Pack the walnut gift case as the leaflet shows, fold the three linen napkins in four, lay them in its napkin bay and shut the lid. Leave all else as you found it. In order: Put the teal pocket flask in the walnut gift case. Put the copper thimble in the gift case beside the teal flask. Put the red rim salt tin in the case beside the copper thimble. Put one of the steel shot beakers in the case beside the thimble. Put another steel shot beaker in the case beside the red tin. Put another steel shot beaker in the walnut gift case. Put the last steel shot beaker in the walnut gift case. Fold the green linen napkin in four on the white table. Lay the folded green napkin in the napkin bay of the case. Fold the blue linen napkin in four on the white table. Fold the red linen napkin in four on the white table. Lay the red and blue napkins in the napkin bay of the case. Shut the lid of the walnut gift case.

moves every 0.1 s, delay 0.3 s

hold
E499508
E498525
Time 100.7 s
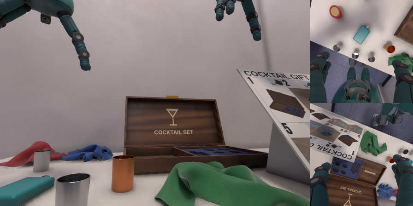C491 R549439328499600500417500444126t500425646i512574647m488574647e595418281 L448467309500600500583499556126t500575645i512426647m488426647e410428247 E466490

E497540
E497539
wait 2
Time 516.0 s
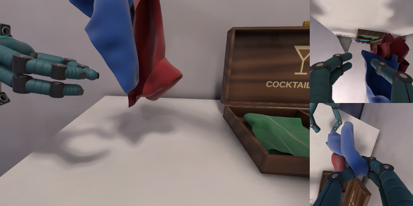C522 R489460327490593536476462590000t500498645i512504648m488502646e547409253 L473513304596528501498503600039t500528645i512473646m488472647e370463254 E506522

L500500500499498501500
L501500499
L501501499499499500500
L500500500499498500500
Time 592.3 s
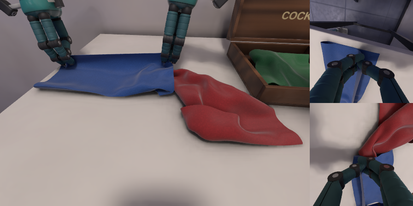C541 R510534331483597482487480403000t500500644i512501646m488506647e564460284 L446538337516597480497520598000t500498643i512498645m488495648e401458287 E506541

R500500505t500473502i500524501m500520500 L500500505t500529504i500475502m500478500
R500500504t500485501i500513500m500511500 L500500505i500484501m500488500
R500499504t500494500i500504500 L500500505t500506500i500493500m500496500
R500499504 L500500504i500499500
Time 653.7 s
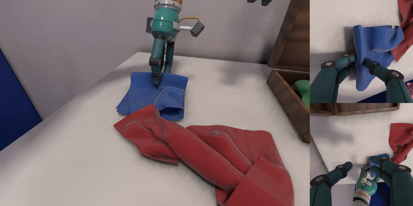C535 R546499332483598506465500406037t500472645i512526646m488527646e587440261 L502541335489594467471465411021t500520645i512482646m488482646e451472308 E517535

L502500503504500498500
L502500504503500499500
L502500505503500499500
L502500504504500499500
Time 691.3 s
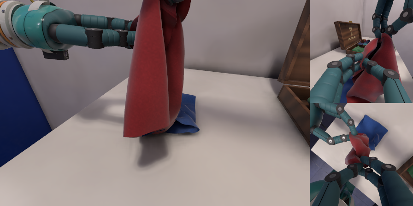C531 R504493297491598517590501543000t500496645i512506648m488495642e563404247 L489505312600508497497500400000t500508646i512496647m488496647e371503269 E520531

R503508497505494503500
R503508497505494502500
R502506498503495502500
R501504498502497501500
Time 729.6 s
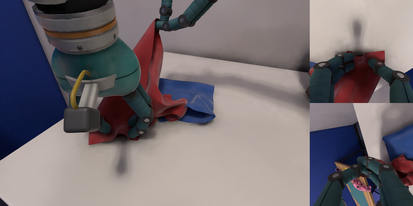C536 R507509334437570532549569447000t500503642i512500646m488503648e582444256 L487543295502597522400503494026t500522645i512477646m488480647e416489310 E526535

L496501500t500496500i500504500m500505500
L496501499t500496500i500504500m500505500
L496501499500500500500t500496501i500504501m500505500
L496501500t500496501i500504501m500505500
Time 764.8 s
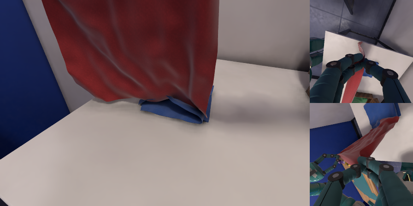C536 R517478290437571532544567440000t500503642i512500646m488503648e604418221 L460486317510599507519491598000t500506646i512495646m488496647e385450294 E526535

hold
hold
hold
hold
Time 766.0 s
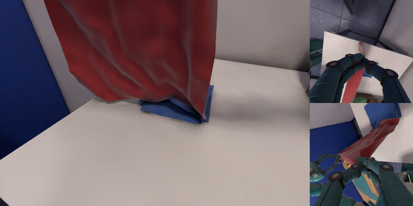C536 R517478293437571532544567440000t500503642i512500646m488503648e603418222 L460487320510599507519491598000t500506646i512495646m488496647e386451294 E526535

R504503512 L503508510
R505504511 L504508510
R506504511 L506506511
R506503511 L506505512t500485493i500511495m500513494
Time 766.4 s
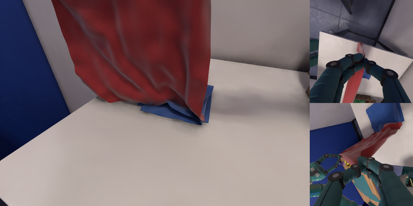C536 R518480298437571532544567440000t500503642i512500646m488503648e603421226 L461491324510599507519491598000t500506646i512495646m488496647e387453296 E526535

R506503510 L506504512t500486494i500510496m500512495
R506503510 L506503511t500487494i500509496m500511495
R506503510 L507503511
R506504510 L507503512t500485493i500511495m500513494
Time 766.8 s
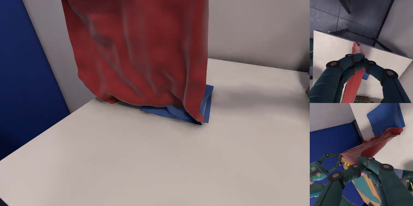C536 R520482303437571531544566440000t500503642i512500646m488503648e603425229 L463493329510599507519492598000t500506646i512495647m488496648e390456299 E526535

R507504510 L506503512t500488494i500509496m500511495
R507504510 L506504511
R506504510 L506504511
R506505510 L506505511
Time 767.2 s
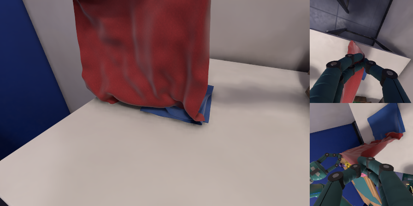C536 R523484307437571531544566440000t500503642i512500646m488503648e603428231 L466494334510599507519492598000t500506646i512495647m488496648e394458303 E526535

R506506509 L506505510
R507508509 L506506510
R507507509 L506506510
R507507510 L506507510
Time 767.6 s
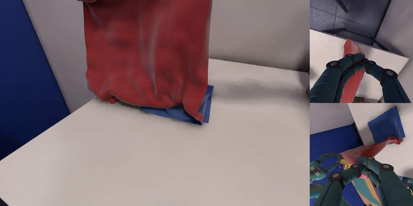C536 R525486312437571531544566440000t500503642i512500646m488503648e603431233 L469496339510599507519492598000t500506646i512495647m488496648e398460305 E526535

R507507510 L505506510
R506507509 L506506510
R506506510 L506506510
R506506510 L506506510
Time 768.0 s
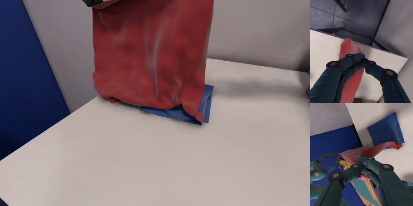C536 R528489316437571531544566440000t500503642i512500646m488503648e603435235 L472499343510599507519492598000t500506646i512495647m488496648e401462307 E526535

R506506510 L505506510
R506508510 L505507510
R505509509 L505508509
R504509508 L504509509
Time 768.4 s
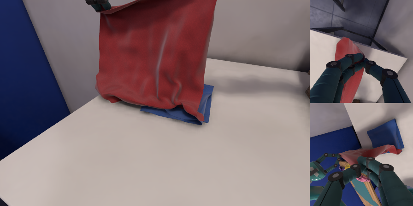C536 R531492320437571531544566440000t500503642i512500646m488503648e603438238 L474502347510599507519492598000t500506646i512495647m488496648e405464309 E526535

R504510508e498504505 L504511508
R504510507e498504505 L503511507e503502502
R504509506 L502509506
R502504505 L502504505
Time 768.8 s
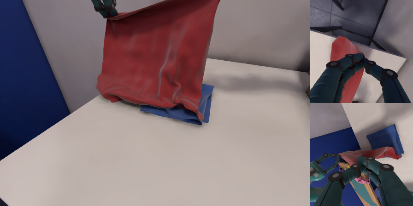C536 R533496324436570531544567440000t500503642i512500646m488503648e602441240 L476505351510599507519491598000t500506646i512495647m488496648e408466310 E526535

R501504502 L501505502
R501502500
hold
hold
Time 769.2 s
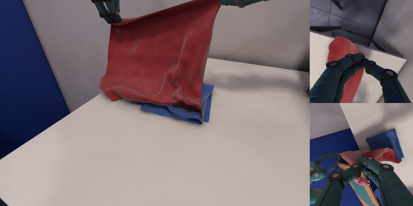C536 R534499326437571532544567440000t500503642i512500646m488503648e601443242 L477508353510599507519491598000t500506646i512495647m488496648e409466311 E526535

hold
R501502502 L501502502
R502503504 L502503504
R503505506 L503505506
R504506507 L503506507
R504507507 L503507507
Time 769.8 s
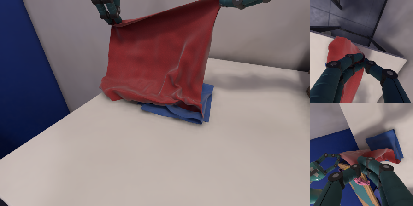C536 R534499327437571532544567440000t500503642i512500646m488503648e601444242 L477509353510599507519491598000t500506646i512495647m488496648e410467311 E526535

R504506507 L503507507
R504507507 L504507507
R505507507 L504506507
R505506507 L503506507
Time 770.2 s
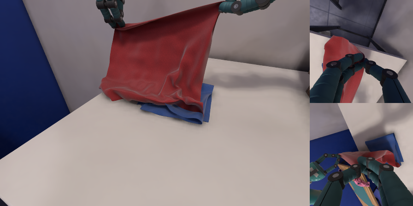C536 R535502330437571531544567440000t500503642i512500646m488503648e600447244 L479511356510599507519491598000t500506646i512495647m488496648e412468312 E526535

R504506507 L503506507
R504507507 L503507507
R504507507 L504507507
R504506507 L504506507
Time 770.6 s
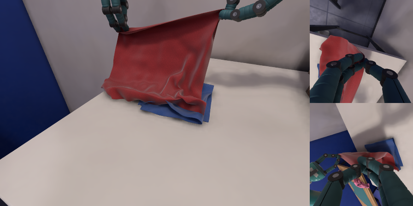C536 R537505333437571531544567440000t500503642i512500646m488503648e599450246 L480514359510599507519492598000t500506646i512495647m488496648e415470313 E526535

R504506506 L503506507
R504506506 L503506506
R503505505 L502505505
L501502503
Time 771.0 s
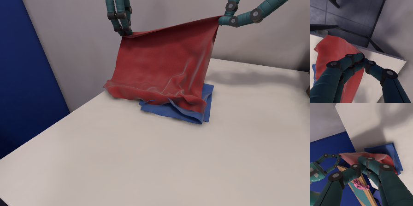C536 R539508336436571531544567440000t500503642i512500646m488503648e597453248 L482517362510599507519491598000t500506646i512495647m488496648e418471314 E526535

hold
hold
hold
R500503500 L499503499
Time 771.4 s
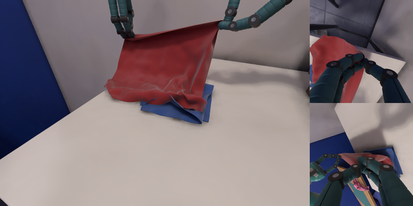C536 R540510337436571531544567440000t500503642i512500646m488503648e597455249 L483518364510599507519491598000t500506646i512495647m488496648e419471314 E526535

R500507499 L499507498
R499510497 L498510497
R498511495 L497511495
R497511494 L496510493
R497510492 L496509492
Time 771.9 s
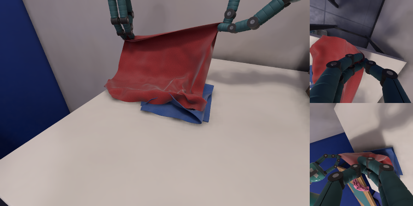C536 R540512337437571532544567440000t500503642i512500646m488503648e597456249 L483520364510599507519491598000t500506646i512495647m488496648e418473314 E526535

R496508490 L495507491
R495507489 L495505490
R494505488 L495505490
R494504488e504493495 L495505490
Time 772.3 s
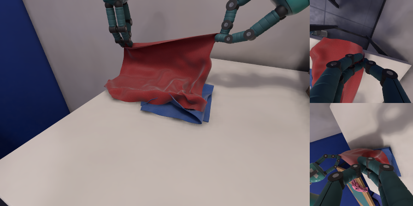C536 R538516334437571532544567440000t500503642i512500646m488503648e599457247 L481524360510599507519491598000t500506646i512495647m488496648e414474313 E526535

R495504488500500499500 L494504490
R495504488 L494504490
R495505489499500499500 L495504490
R495505489498500498500 L495504491
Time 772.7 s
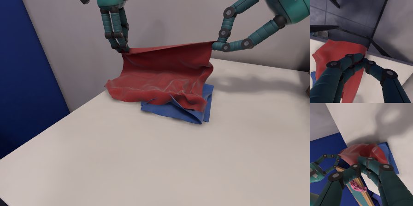C536 R536518329437571532544566440000t500503642i512500646m488503648e601455245 L479526356510599507519491598000t500506646i512495647m488496648e410475311 E526535

R494505489 L495505491
R494506488499500498500 L496505491
R495506489499500497500 L495505491
R495506489499499497500 L495504491
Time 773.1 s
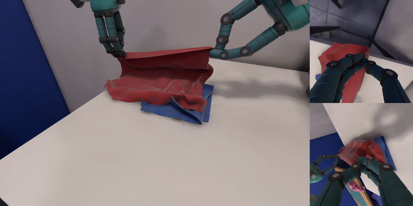C536 R533521324439573531546564439000t500503642i512500646m488503648e601452244 L477528352510599507519491598000t500506646i512495647m488496648e406476309 E526535

R494506489498500497500 L495505491
R495506489498500497500 L496506491
R495506490499500497500 L496506492
R495507490499500497500 L496506492
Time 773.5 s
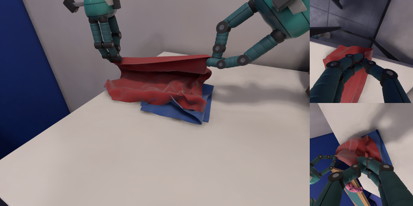C536 R531524319441575529548562438000t500503642i512500646m488503648e600449244 L475530348510599507519491598000t500506646i512495647m488496648e403476308 E526535

R494508490498500497500 L496506492
R495508490498500497500 L496506493
R495508490498499497500 L496506493
R496507490498500496500 L496506493
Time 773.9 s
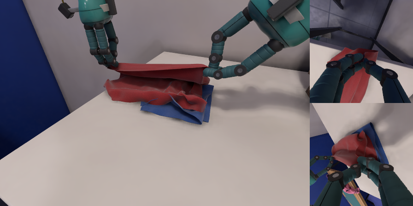C536 R529527315445579528551558436000t500503642i512500646m488503648e598446245 L473533344510599507518491598000t500506646i512495647m488496648e400476306 E526535

R496506491499500497500 L496506494
R497505493499500498500 L497504495
hold
L500501499
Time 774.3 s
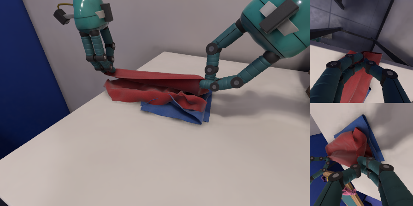C536 R527530311449582526553554435000t500503642i512500646m488503648e595442247 L472535341510599507519491598000t500506646i512495647m488496648e398477305 E526535

R500500500
hold
hold
R499501498 L500501500
R499503496 L499502499
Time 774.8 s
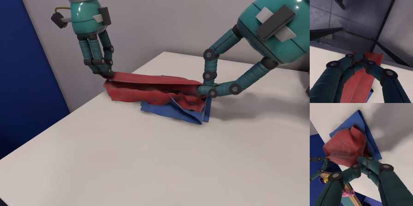C536 R526531310450583525554553434000t500503642i512500646m488503648e594442247 L471536340510599507518491598000t500506646i512495647m488496648e397477304 E526535

R498504495 L499503498
R498505494 L499503498
R498505493e495495502 L499504499
R498505494e494493502 L499504499
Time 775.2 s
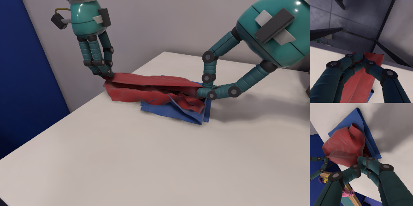C536 R525532308450583525554553434000t500503642i512500646m488503648e594441247 L471537340510599507519491598000t500506646i512495647m488496648e397477304 E526535

R498505494e494494502 L499504498
R498506493 L499504498
R498504494 L499503498
R499503496 L499503498
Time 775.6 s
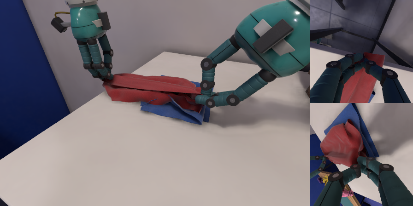C536 R524535306450583525554553434000t500503642i512500646m488503648e592439248 L470539339510599507519491598000t500506646i512495647m488496648e397478304 E526535

R500502498
R500501499
hold
hold
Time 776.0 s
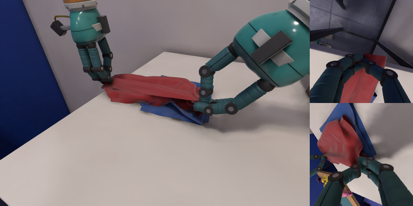C536 R524536304450583525554553434000t500503642i512500646m488503648e591439248 L470540338510599507519491598000t500506646i512495647m488496648e396478303 E526535

R500499499t500513492i500487492m500483490 L499499499t500491495i500506497m500508496
R501498499t500497498i500501497m500498496 L499499498t500503498i500495499m500496498
R501498499t500484502i500516500m500514498 L498499498t500517500i500483500m500483499
R501498498t500478503i500522501m500521500 L498499498t500521500i500481500m500479499
R501498498t500475506i500524503m500522501 L499498497t500518500i500483500m500481500
R501498499t500471506i500522503m500517501 L499498497t500509500
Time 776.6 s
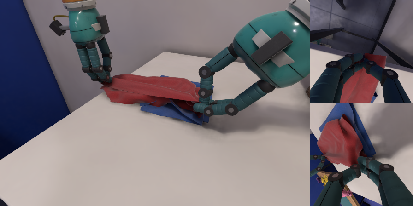C536 R524536304450583525554553434000t500502640i512501644m488503646e591438248 L470540338510599507519491598000t500508645i512492646m488494646e396478303 E526535

R500498499t500489502i500507501m500505500 L499499497t500503500m500495500
R500498499t500498500i500500501m500499500 L499499497
R501498499i500497500 L499499497
R501498499 L499499497
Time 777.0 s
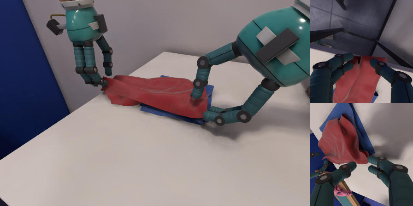C536 R524535303450583525554553434034t500474646i512526647m488525647e592438247 L469539337510599507518491598037t500528645i512474646m488474646e395477303 E526535

R500498499 L499499497
R500498499t500501500 L498499497
hold
hold
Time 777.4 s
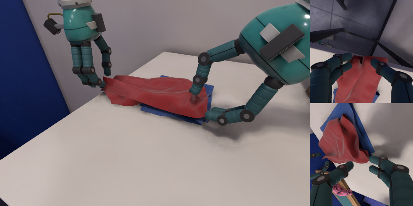C536 R524534302450583525554553434031t500475645i512524647m488523646e592437247 L469539335510599507519491598038t500528645i512473646m488473646e394477302 E526535

hold
R503498499 L499497500
R505496497 L498493500
R508493496 L498488501499500500500
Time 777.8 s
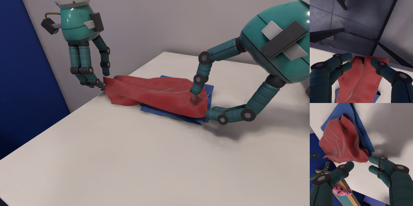C536 R524534302450583525554553434030t500476645i512524647m488523646e592437247 L468538335510599507518491598038t500528645i512473646m488473646e394477302 E526535

R510491496 L497487501499498500500
R508491497 L497489502498496500500
R506493498 L498491502497495500500
R504495500 L499493502497495501500
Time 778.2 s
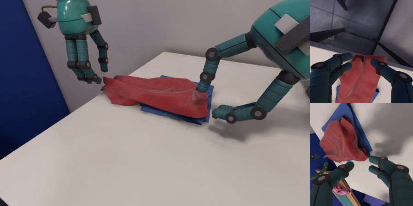C536 R528531301450583525554553434030t500476645i512524647m488523646e595435244 L467534335510599506517492598038t500528645i512473646m488473646e393474302 E526535

R503495501 L499495502497494501500
R503495500 L499496502497494501500
R503495500 L498495502497495501500
R503495500 L499495502497495501500
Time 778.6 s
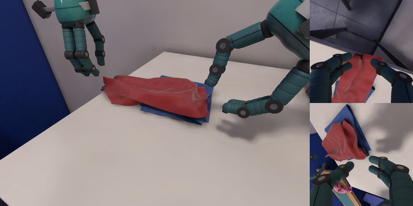C536 R530528300450583525554553434030t500476645i512524647m488523646e597434241 L467531336509600503509497599038t500528645i512473646m488473646e394473302 E526535

R503495501 L499495502497494501500
R502495500 L499495502498494501500e502495502
R502496500 L499495502498494500500
R503496500 L499495502497495500500
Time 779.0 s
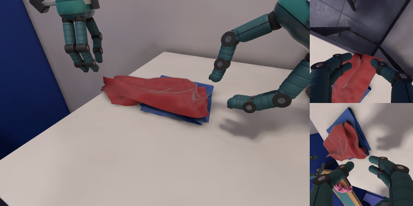C536 R531526300450583525554553434030t500476645i512524647m488523646e599433240 L466529336507600499501501600038t500528645i512473646m488473646e395473303 E526535

R503495500 L499495502497495501500
R503495501 L499495502497494501500
R503495500 L499495502497494501500
R502496500 L499496501498496500500
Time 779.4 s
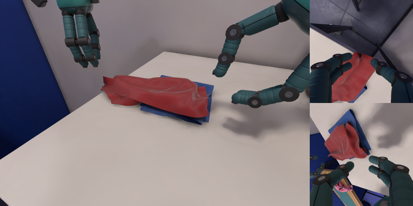C536 R532524300450583525554553434030t500476645i512524647m488523646e600433239 L465527337507600495493505600038t500528645i512473646m488473646e396471304 E526535

R501497500 L499497501498497500500
hold
hold
hold
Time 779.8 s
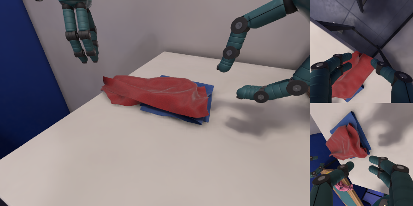C536 R533522300450583525554553434030t500476645i512524647m488523646e600432238 L465525337507599492486509599038t500528645i512473646m488473646e396471304 E526535

R500500501500499499500t500504500i500495500m500495500 L501500500500498500500t500492500i500508500m500508500
R500500502 L503500500499497500500t500498500i500501500m500501500
R499500504501499499500t500504500i500495500m500495500 L507499500498495500500t500490497i500507498m500507498
R498501506501498499500t500501500i500499500m500499500 L510499500497492499500t500495500i500504500m500505500
R497502508501497498500t500506498i500495498m500495498 L512499500497490499500i500503501m500503501
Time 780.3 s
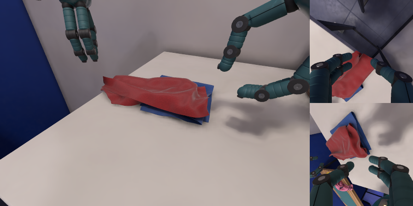C536 R533522301450583525555552435026t500478645i512521647m488521647e600432238 L465525338507599492484509598032t500525646i512476646m488476646e397471305 E526535

R498502508501497498500t500503500i500497500m500498500 L512499500496489499500t500498501i500502501m500502501
R498501508501497499500t500505499i500495499m500496499 L512499500496489499500i500504500m500504500
R498501507501497499500t500511496i500491497m500491497 L513499500496489498500t500496499i500503499
R498502507501497498500t500501500i500499500m500499500 L513498500496489498500t500487495i500509497m500510497
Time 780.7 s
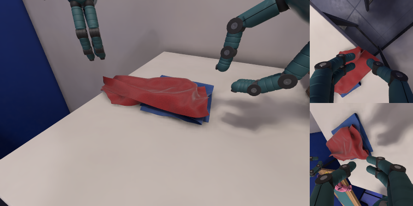C536 R532523304451584524558552438017t500483644i512517646m488516646e598433240 L470524337509599488472514595022t500519645i512480646m488480647e400473307 E526535

R498501508502497498500t500496502i500503502m500503502 L512498500496489499500t500498500i500501500m500502500
R497501508502497498500i500505502 L512499500496490499500t500494498i500506499m500506498
R498502508501497498500m500503501 L512499500496490499500t500507503i500498502m500497502
R498502508501497498500 L513499500496489499500
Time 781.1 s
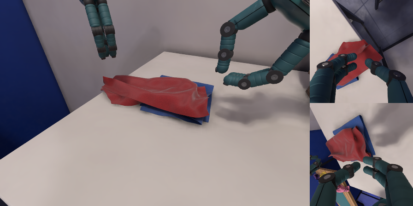C536 R531523307452584523562552441007t500488643i512512645m488512645e597435242 L475523337514598484457521588008t500511643i512486645m488487645e404474308 E526535

R498501508501497499500 L512499500496489499500
R498501508501497499500 L512499500497489498500m500498500
R498502508501497498500 L512499500497489498500
R497501508502497498500 L512499500496489499500
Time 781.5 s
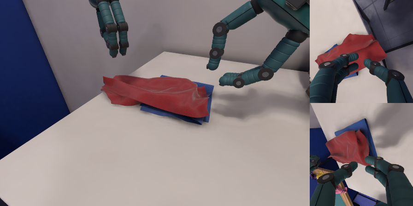C536 R530524310453585523566551445015t500484645i512516647m488516647e595437245 L481523337518596480444527579014t500516645i512485646m488485647e407475310 E526535

R497501509502497498500 L513500500496490499500
R498503510501497498500 L516502498497490498500
R498505511501497498500 L518505498497490498500
R497506511501497498500 L519508498498491498500e508504502
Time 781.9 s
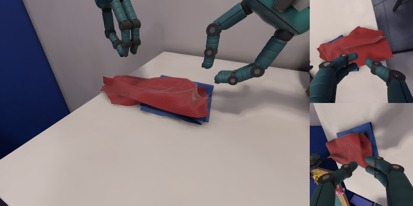C536 R529524314454586522570551449015t500483645i512516647m488516647e593439247 L486522337523595478433532567016t500517646i512484647m488484646e410477311 E526535

R496506512502497498500 L520509497499492497500
R496507512502497498500 L521509496499492497500
R497508511501497498500 L521510496498492498500
R497507512501497498500 L520510497499492498500
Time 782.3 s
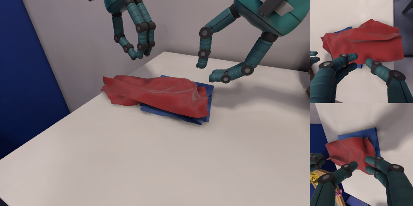C536 R528526318456587521574549453015t500483645i512516647m488516647e590442251 L494525337529593478425536556016t500517646i512484647m488484646e413479311 E526535

R497506512502497498500 L519509497499493498500
R497508510502497499500 L516511497499494498500
R498510507501498499500e492506506 L512513498499495498500
R499510504e493504504 L506513499
